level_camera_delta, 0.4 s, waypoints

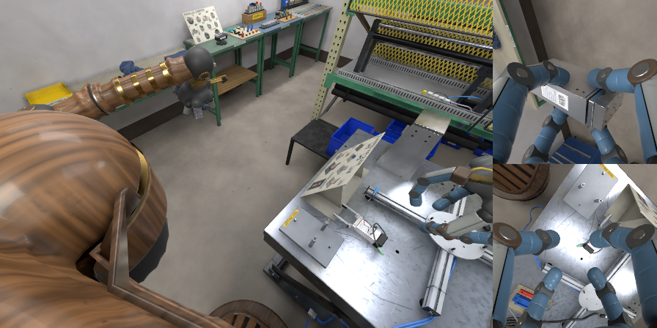R 404 408 205, -18 97 16, 76 3 65, 59, tips 0 -39 179, 39 0 179, 0 39 179, -39 0 179. L -217 473 735, -30 79 53, 89 43 -14, 43, tips 0 35 177, 29 7 178, -6 -27 177, -26 -7 177. Base. Camera 921, 0 76 65, 100 0 0

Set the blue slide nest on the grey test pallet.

R585567455497464495501t500500500i500500500m500500500r500500500 L499499500500500501485t498479490i469477480m523528482r527524483 B500500501
